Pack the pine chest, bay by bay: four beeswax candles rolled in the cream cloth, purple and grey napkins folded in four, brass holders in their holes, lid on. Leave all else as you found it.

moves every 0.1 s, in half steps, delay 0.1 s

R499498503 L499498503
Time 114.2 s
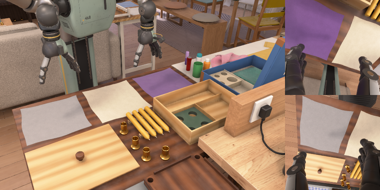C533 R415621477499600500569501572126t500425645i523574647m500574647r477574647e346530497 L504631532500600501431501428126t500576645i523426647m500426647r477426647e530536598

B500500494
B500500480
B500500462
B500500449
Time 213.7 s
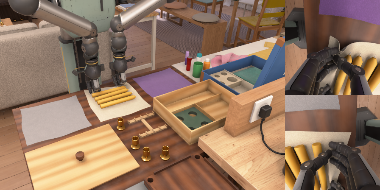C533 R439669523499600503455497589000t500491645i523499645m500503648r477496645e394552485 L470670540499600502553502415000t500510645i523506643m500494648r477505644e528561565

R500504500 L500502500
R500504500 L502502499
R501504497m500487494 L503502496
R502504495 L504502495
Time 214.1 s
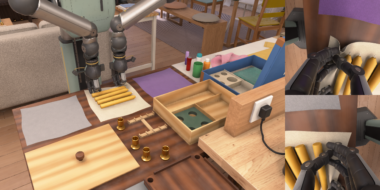C533 R439669522498600503455496589000t500493644i523495643m500505648r477492643e394552485 L470670540499600502553502415000t500509645i523507643m500493648r477506644e528561565

R502504495t500514493 L504502495
R503504496
L502502499
hold
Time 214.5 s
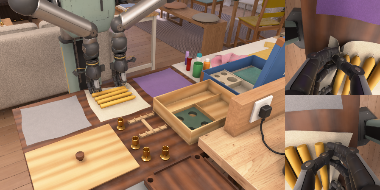C533 R440669521498600503455496589000t500494644i523495643m500506648r477492643e394552485 L471670539499600502553502415000t500509645i523507643m500493648r477506644e529561565

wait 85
R500502500 L503502501
R500498500 L503498501
R500494500 L502494499
R498490501 L500488500
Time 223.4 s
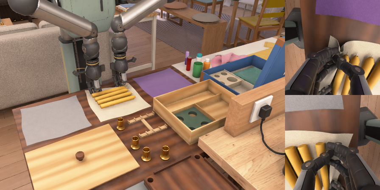C533 R440669521498600503455496589000t500495644i523495643m500506649r477492643e394552485 L471669538499600502553502415000t500509645i523507643m500493648r477506644e529561566

R499486503 L499484503
R499484503 L499484503e496482502
R500482500 L500484500r500501499e496484502
R500486500 L500486500
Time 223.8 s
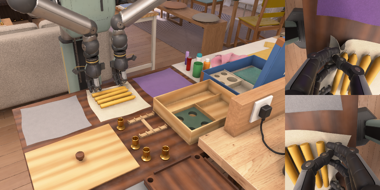C533 R440666521498600503455496589000t500495644i523495643m500506649r477492643e393550485 L471666538499600502553502415000t500508645i523507643m500492649r477507643e529558566

R500492500 L501490502
R501494502
R501496502t500504498i500506502m500494496r500508502
L498498501
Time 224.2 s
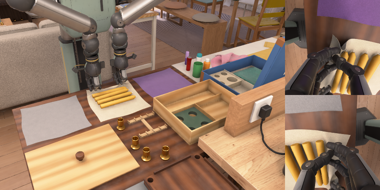C533 R440665521498600503455496589000t500495644i523495643m500506649r477492643e392549485 L471665538499600502553502415000t500508645i523507643m500492649r477508643e529556567

Rt500505498i500505502m500493496
Rt500507496i500501500m500492496r500502500
Rt500502499i500502501m500495498r500503501
Rt500500499i500502501m500496498r500503501
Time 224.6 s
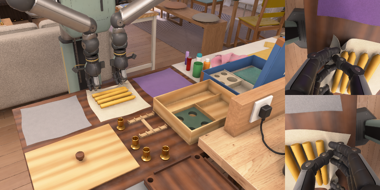C533 R440665521498600503455496589000t500494644i523500645m500507648r477499644e392549485 L471665538499600502553502415000t500508645i523507643m500492649r477508643e529556567

hold
hold
hold
Rt500502500
hold
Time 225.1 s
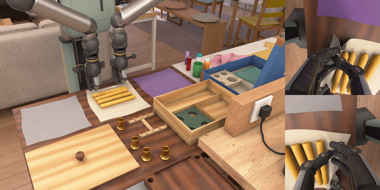C533 R440665521498600503455496589000t500492644i523502645m500507647r477502645e392549485 L471665538499600502553502415000t500508645i523507643m500492649r477508643e529556567

hold
hold
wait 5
Rt500501499
hold
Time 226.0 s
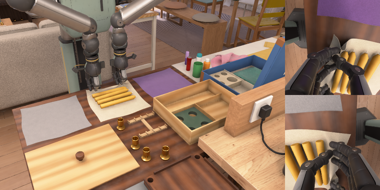C533 R440665521498600503455496589000t500493644i523502645m500507647r477502645e392549485 L471665538499600502553502415000t500508645i523507643m500492649r477508643e529556567

hold
hold
hold
hold
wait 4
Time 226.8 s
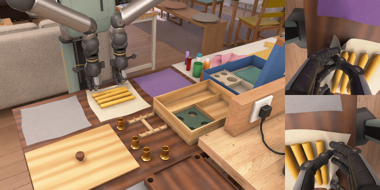C533 R440665521498600503455496589000t500492644i523502645m500507647r477502645e392549485 L471665538499600502553502415000t500508645i523507643m500492649r477508643e529556567

hold
hold
hold
hold
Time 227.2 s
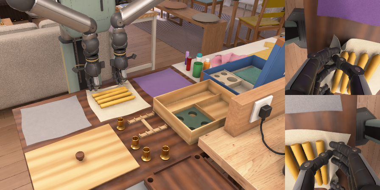C533 R440665521498600503455496589000t500492644i523502645m500507647r477502645e392549485 L471665538499600502553502415000t500508645i523507643m500492649r477508643e529556567

hold
Rt500502500
hold
hold
